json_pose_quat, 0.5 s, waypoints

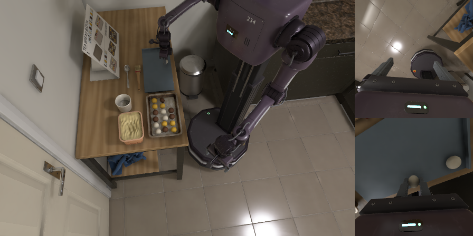R 142 -469 845, 0 0 -100, -81 -58 0, 28. L 423 239 911, 0 0 -100, 0 -100 0, 110. Base. Camera 824 379 2014, -33 -36 -87, -74 68 1
{"right": {"position": [0.142, -0.469, 0.845], "rotation": [0.001, -0.890, 0.456, -0.001], "gripper": 0.028}, "left": {"position": [0.423, 0.239, 0.911], "rotation": [0.002, -1.000, -0.001, 0.002], "gripper": 0.110}, "base": [0.000, 0.000, 0.000]}

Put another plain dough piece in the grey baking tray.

{"right": {"position": [0.198, -0.385, 0.868], "rotation": [0.008, -0.850, 0.518, -0.095], "gripper": 0.026}, "left": {"position": [0.423, 0.240, 0.911]}}
